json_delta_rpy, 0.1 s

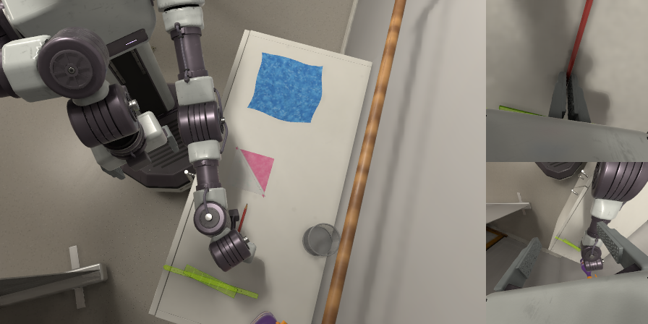R 445 -29 356, 0 0 -100, 0 100 0, 104. L 657 43 -4, -5 6 -100, 71 70 0, 6. Camera 694 47 1045, -22 12 -97, 47 88 0

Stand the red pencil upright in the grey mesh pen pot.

{"left": {"position": {"x": 1.5, "y": 1.5, "z": 6.2}, "rotation": {"roll": -0.2, "pitch": -1.3, "yaw": 1.0}, "grip": 0.00}}
